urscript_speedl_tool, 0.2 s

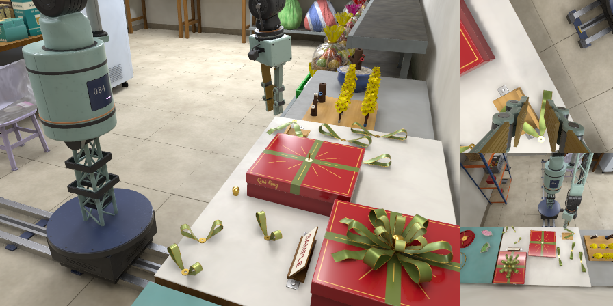R 148 482 1211, 12 99 7, -52 0 85, 30. Base. Camera 600, 0 48 88, 100 1 0

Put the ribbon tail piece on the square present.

speedl(in_tool([-0.021, 0.085, 0.114, -0.02, -0.05, 0.01]), a=5)
rq_move(211)
set_base([0.000, 0.000, 0.00])
